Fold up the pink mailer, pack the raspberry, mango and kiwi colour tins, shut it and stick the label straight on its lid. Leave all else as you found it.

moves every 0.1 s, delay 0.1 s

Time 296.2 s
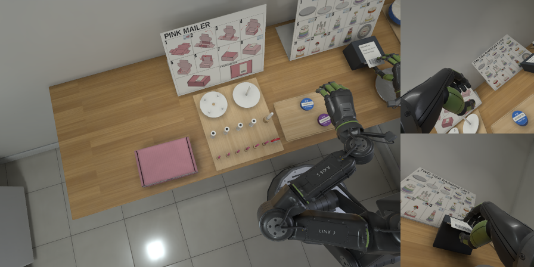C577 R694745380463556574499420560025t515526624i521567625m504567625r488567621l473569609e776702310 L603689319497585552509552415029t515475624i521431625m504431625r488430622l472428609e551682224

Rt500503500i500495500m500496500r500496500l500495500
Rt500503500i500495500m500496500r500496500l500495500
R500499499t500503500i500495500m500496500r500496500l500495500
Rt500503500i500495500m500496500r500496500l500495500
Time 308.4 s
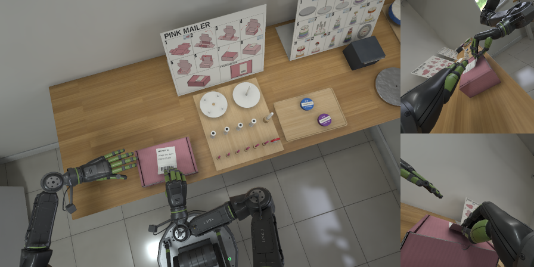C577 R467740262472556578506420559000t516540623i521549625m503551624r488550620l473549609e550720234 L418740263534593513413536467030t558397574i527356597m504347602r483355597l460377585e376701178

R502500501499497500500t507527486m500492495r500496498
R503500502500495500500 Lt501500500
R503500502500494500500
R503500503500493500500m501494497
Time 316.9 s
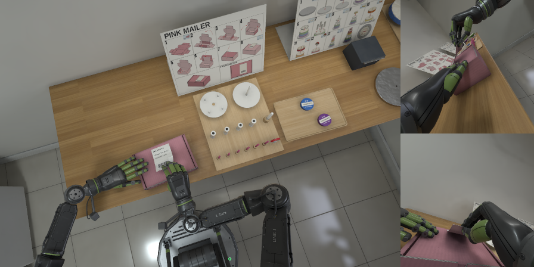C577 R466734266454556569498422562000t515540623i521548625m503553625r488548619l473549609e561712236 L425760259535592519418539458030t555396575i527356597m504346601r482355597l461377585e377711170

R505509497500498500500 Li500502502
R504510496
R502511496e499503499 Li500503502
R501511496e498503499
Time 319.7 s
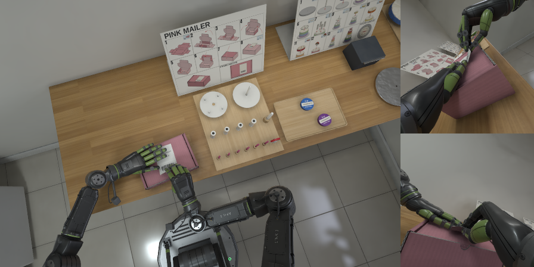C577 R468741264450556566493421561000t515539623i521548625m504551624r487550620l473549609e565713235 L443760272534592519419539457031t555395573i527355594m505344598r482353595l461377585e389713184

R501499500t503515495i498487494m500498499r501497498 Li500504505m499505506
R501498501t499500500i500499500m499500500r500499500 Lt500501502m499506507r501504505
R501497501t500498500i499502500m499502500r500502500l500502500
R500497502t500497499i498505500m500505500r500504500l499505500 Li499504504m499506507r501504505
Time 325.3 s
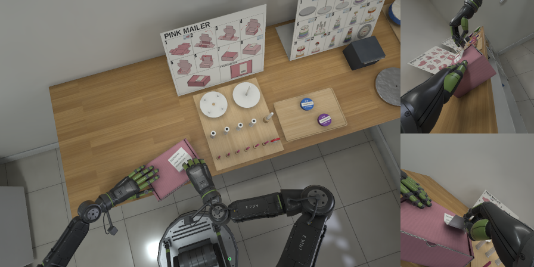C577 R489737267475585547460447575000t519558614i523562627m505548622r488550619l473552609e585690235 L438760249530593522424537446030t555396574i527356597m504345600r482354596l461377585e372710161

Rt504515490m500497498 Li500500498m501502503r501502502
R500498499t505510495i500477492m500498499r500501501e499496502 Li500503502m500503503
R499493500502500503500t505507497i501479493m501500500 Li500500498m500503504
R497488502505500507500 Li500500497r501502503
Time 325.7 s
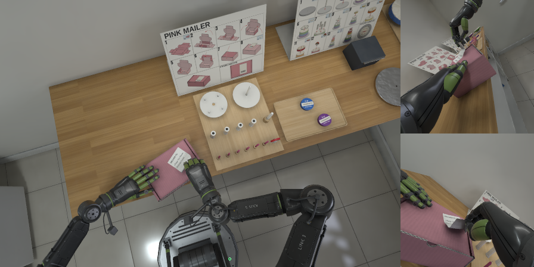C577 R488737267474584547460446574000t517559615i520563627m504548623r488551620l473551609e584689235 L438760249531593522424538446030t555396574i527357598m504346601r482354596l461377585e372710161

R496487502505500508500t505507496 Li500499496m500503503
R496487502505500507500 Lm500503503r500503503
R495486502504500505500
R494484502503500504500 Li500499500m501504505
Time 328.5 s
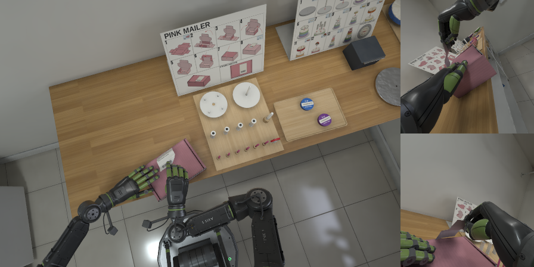C577 R471729265482558580515422560000t517558615i522562628m504545622r488547619l472550609e550721232 L438760249531593522424538447030t555396574i527357597m504346602r482355598l461377585e372710161

R508511493e510516484 Li500501501
R508510493e510516483
R508509493m500502501e509514484 Li500501501
R505506495e505508491 Li500500499
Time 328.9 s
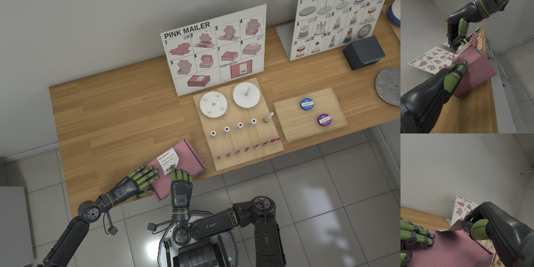C577 R475735262482558579515422560000t517559615i522562628m504545622r488547619l472550609e555730223 L438760249531593522424538447030t555396574i527356597m504346602r482355598l461377585e372710161

Re501503497 Li500501500m501507507
R501499500 Li499500500
R501499500 Li500500501
R501500499 Lr500503504
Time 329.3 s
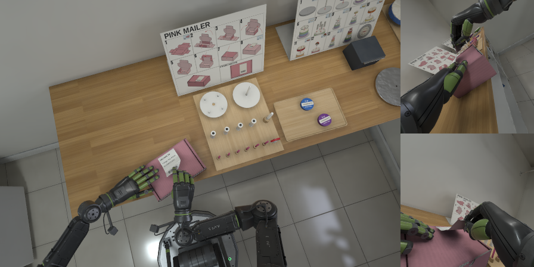C577 R475736261482558579515422560000t517559615i522562628m504545622r488547619l472550609e556731223 L438760249531593522424538447030t555396574i526356596m504347602r482355598l461377585e372710161

R504503496m500503502
R506506494e506507491
R507508493e507509487 Li500500499m500506507r500504504
R506509493e506508488 Lr500505505
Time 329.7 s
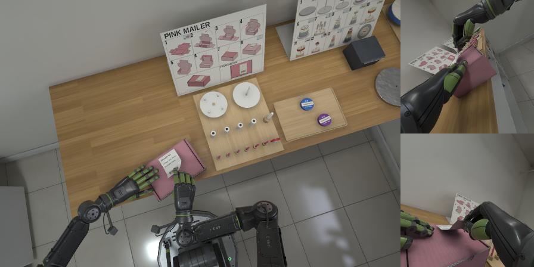C577 R477738259482558579515422560000t517559615i522562628m504546622r488547619l472550609e558733219 L438760249531592522424538447030t555396574i527356597m505347602r482355598l461377585e372710161

R504505496 Lr500504504
L500502498498499502500i500500501r500503503
L503494496498496502500i500500501m501505506e495488502
L507485496498494502500e492482503
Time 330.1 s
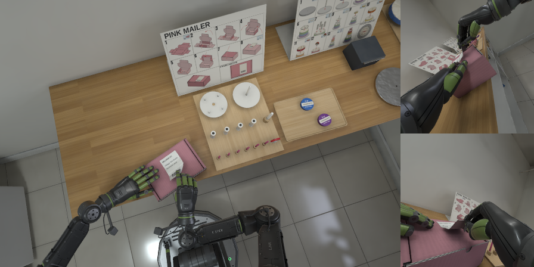C577 R478740258481558579515422560000t517559615i522562628m504546622r488547619l472550609e559734218 L438759249530593522425538445030t555396574i527356596m504347603r482356598l461377585e371708161

L509481504499495501500m500507506r500501501e496485509
L509482512m500499498r500498498
Rm500504502 L507488510500499500500m500495494r500497497
Lm500494493
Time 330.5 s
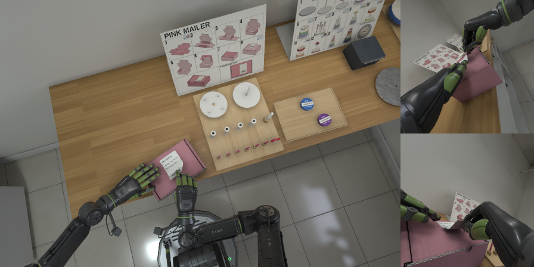C577 R478740258482558579515422560000t517559615i522562628m504546622r488547619l472550609e559734218 L441752252528593523428536441027t555396574i527356597m505351607r482357599l461377585e371703165

hold
R501499498 L500499499
hold
hold
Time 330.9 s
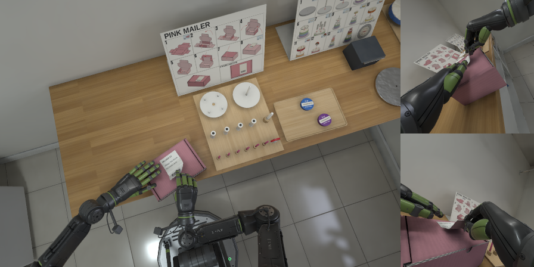C577 R478740258481558579515422560000t517559615i522562628m505546622r488547619l472550609e559734218 L441752252528593523429536440029t555396574i527356597m505347602r482355598l461377585e371703165

hold
L512502508
L521505517
L520507517
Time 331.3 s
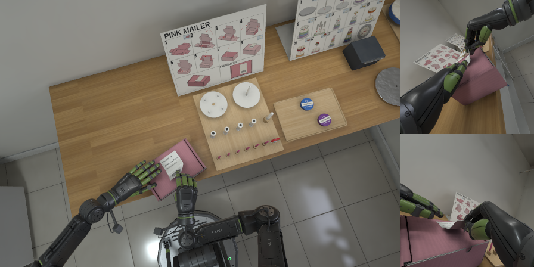C577 R478740258482558579515422560000t517559615i522562628m504546622r488547619l472550609e559734218 L444753255528593523429536440029t555396574i527356597m505347602r482355598l461377585e374705170

L515508512
L509510506
L504512502
L502512500
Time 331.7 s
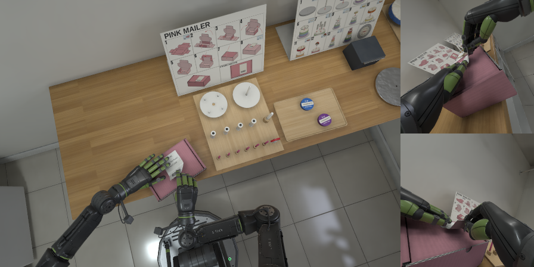C577 R478740258482558579515422560000t517559615i522562628m505546622r488547619l472550609e559734218 L449758260528593523428536440029t555396574i527356597m505347602r482355598l461377585e378708174

Rm500504503 L501512500m500501502
L501509499i500500499m499501502r500501500
Lm499502502r500501501
L501505499i500502502m499504505r500502503
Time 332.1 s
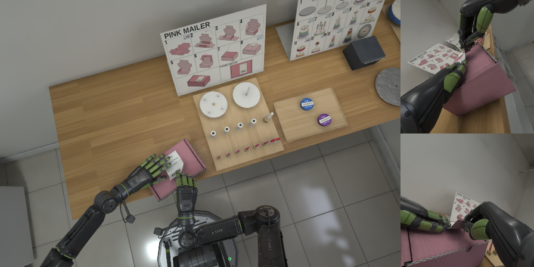C577 R478740258482558580515422560000t517559615i522562628m504547624r488547619l472550609e559734218 L450760260529592525429538441032t555396574i527355594m505343598r482353595l461377585e378711173

Li500501502m499504505r500502503
Rt508515490i498477492m500502501 Lr500503504
Rt503505497i499492498m500501500 Li500503504m499505506r500502503
R501498499t500499500i500501500r500501500l500501500 Lm499506507r500503503
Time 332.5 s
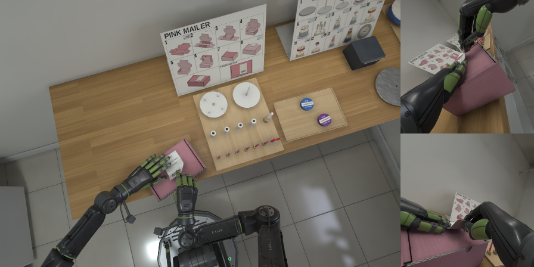C577 R478740258482558579515422560000t517559615i522562628m504547624r488547619l472550609e559734218 L450761260529592525429539441032t555396574i527354594m505343598r482353595l461377585e379711173

R502497499t500497500i499503499m500504500r500504500l500504500 Lm499506508
R502496499t500499500i499499499m500502500r500501500l500501500 Li500503504m499506508
R502496498t499497501i499500500m500504501r500503500l500503500 Li500504504r500505505
Rt498488504i499503499m500509501r500509501l500510500e500504495 Li500503503
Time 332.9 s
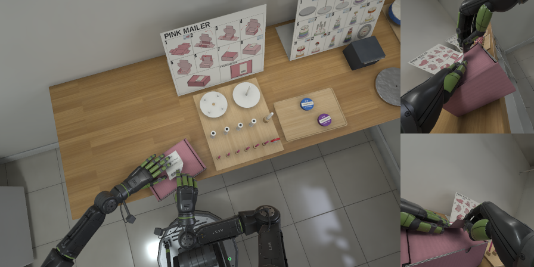C577 R478739258482558579515422560000t518557615i522566628m504548623r488549619l472552609e559734218 L450760260530592526429539441032t555396574i527355595m505344599r482354595l461377585e379711173

R502497498t497474507i499504498m500518502r499515502l500513500 Li500503503m499507508r500504505
R501496498t496471509i500499498m500515502r500510502l500509500 L500506498i500504504m499506507r500505505
R502496498t496460509i500501499m500525504r500510501l500509500 Lm498507507
R502497498t497463505i500500499m500522503 Lr500504505
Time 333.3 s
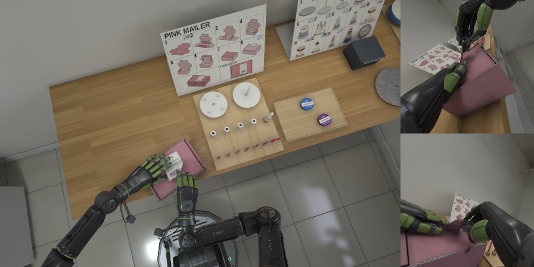C577 R479738257482558579515422560003t517544619i521568626m505556622r487562621l472564609e559735217 L450760260530592526429539441030t555396574i527356596m505345601r482355597l461377585e379711173

R501498499t499470500i500503500m500509501r500508500l500508500 Li500504504m498505505r501505506
R501499498t498473498i500505500r500507500l500507500 L499507498496499503500i500503504m498507507r501505505
R501499497t498477498m499498500 Lr502504504
Rt498488498r500503500l500503500 Li498504504
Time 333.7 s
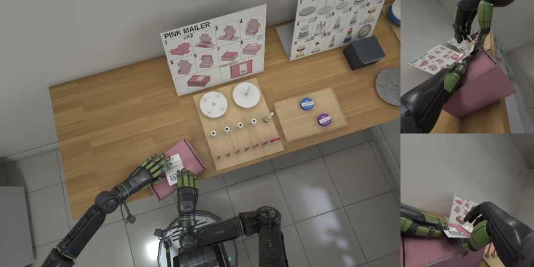C577 R479737257481557580515421560049t516509624i521571625m505575625r488571621l472573609e560735217 L450760260530592526430540441030t555396574i528357597m505346601r482356598l461377585e379711173

R501499498t501507501m500499500 Li498503504m497507507r501505505
Rt500513501
Rt500516501 L498507498r501505506
R501499500t500513500 Lm498508507r501504505
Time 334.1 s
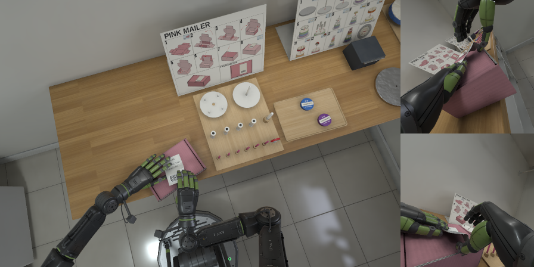C577 R479737256481558579515422560051t515507624i521573625m504574625r488574621l472576609e560735217 L450760260529592526430539441030t555396574i527357597m504346601r482356597l461377585e379711173

Li498504504m498508508r502505506
Lm498507507r501504505
Lm498506507
Li498503502r501504504
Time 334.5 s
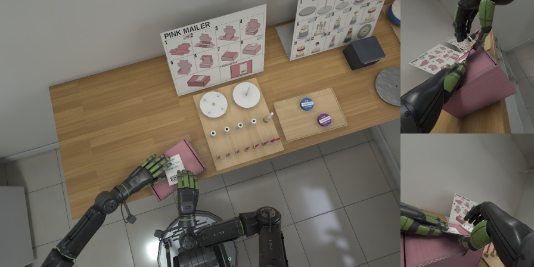C577 R479737256481558579515422560039t515520624i521573625m504574625r488574621l472576609e560735217 L450760260529592526430539441029t555396574i527357597m504347601r482355598l461377585e378711173

Rt500503500i500497500m500497500r500497500l500497500 Lm498507508r501503503
R500500499i500498500m500499500
R500501499t500503500i500496500m500495500r500496500l500495500e499505493 Li499504504r502504504
R500502498t500504500i500497500r500497500
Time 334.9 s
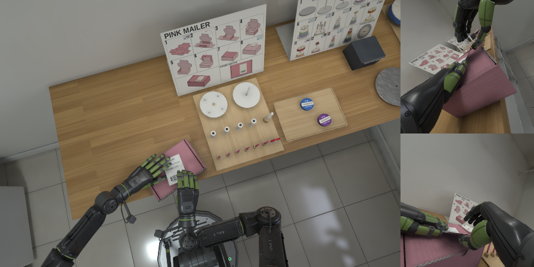C577 R479737256481558579515422560034t515522624i521571625m504572625r488571621l472573609e560736215 L450760260529592526430539441030t555396574i526357597m504346601r482355597l461377585e378711173

R499502498t500501500i500499500m500499500r500495500l500495500
R499501498t500506499i500497499m500499499 Lm498508508
R500501498t500504500i500495500m500495500r500496500l500495500
R500501498i500496500m500495500r500497500 Li499503504
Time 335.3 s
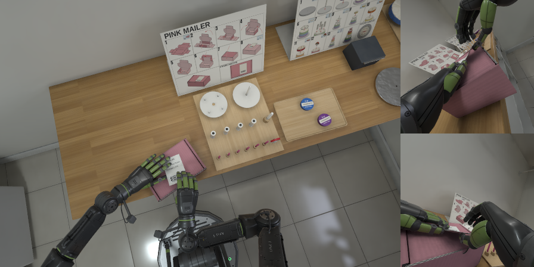C577 R479738256481558579515422560029t515525624i521568625m504569625r488566621l472568609e559737215 L450760260529592526430539441029t555396574i526357597m505346602r483355597l461377585e378711173

R499502499t500502500i500497500m500496500r500496500l500495500 Lm497508508r501503504
R499502499t500503500i500496500m500495500r500496500 Li499504505
R500501498t500508500i500496500m500495500r500496500l501495500 Li499502503
R500501498t500503500i500496500m500495500r500496500
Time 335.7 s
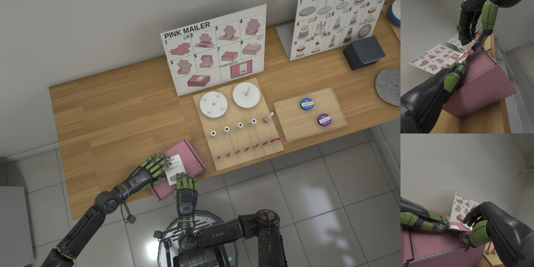C577 R478739255481558579515422560019t515529624i521563625m504563625r488562621l472563609e559737214 L450760260529592526430539441029t555396574i526357597m504347602r483355598l461377585e378711173

R500502498t500503500i500496500m500495500r500496500l500495500 Lm497508509r501503503
R500502499t500503500i500496500m500495500r500496500l500495500 Li499501502r501502503
R500501499i500496500m500495500r500495500l500495500 Li499502503
R500500499t500504500i500495500m500495500r500495500l500496500 Li499504504m497507508r501502502
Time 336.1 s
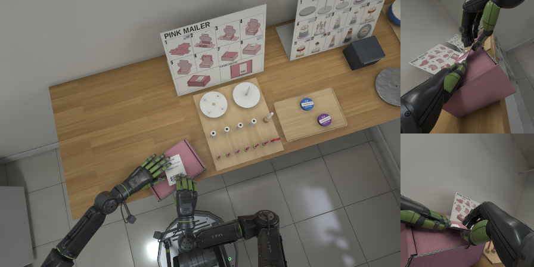C577 R478740255481558579515422560006t515535624i521557625m504555625r488556621l472556609e559738213 L450760260529592526430539441030t555396574i526356597m504346601r482354597l461377585e378711173

Rt500504500i500495500m500498500r500496500 Li500506506m497507507r501503503
Rt500505500i500495500m500500499 Li500504504m498508508r501502502
Rt500506500 Li500502501r501503503
Rt500503499i500499500m500496499r500495500l500496500 Li500502502
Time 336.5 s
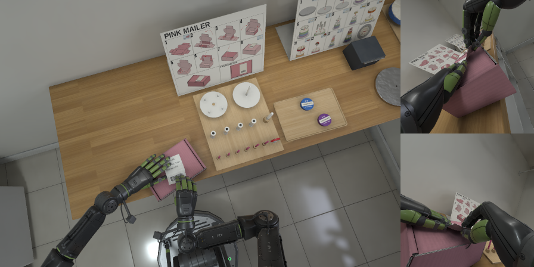C577 R478740254481558579515422560002t515536625i521552626m504555626r488552622l472553609e559738213 L450760260530592526430539441030t555396574i526357597m504346602r483355597l461377585e378711173

Rt500506498i500498499m500493498r500496499 Li500502502m497509508
Rt500507497i500498498r500498499
Rt501509497i500498499r500499499 Lr500504504
L499505498m498510510
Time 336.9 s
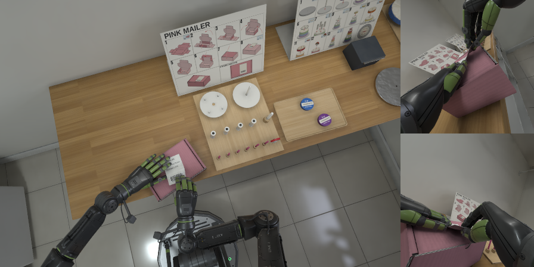C577 R478740254481558579514422560000t515538625i521549624m504554626r487549621l472549609e559738213 L450760260529592526430539441030t555396574i526357597m504346601r483355597l461377585e378711173

L499497498
Rt500508497 L497489496m498510510
L494488490i500500501r501502502e490486496
L490491482i500498499r500498498e487487488
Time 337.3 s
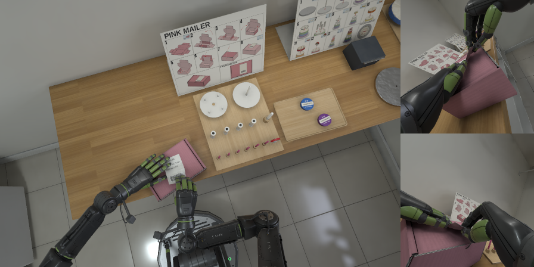C577 R478740255481558579514422560000t515538624i521549625m504554626r487549621l472549609e559738213 L449757259528593524429537440026t555396574i526358599m503353608r482359601l461377585e376707172

L487495476r500497497e486491481
L486498473i500498498m501502502e486494477
L486500474i501498497m501497498e488496477
L488501478m502492493e490496479
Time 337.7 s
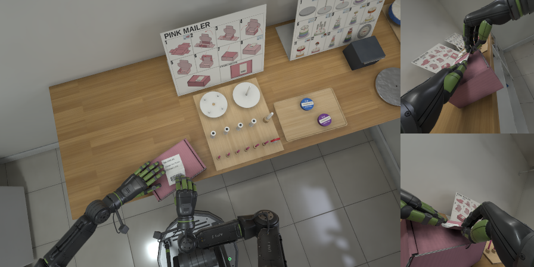C577 R478740254481558579514422560000t515539624i521550625m504554626r487549621l472549609e559738213 L443756249527593523429536439025t555396574i526356597m503356611r483356598l461377585e370704162

Ri499497498 L492505485i500501500m501491491
Rt499504499i499497499m500499499 L496509492
L499512497i500501501
Ri500497499 L500512498
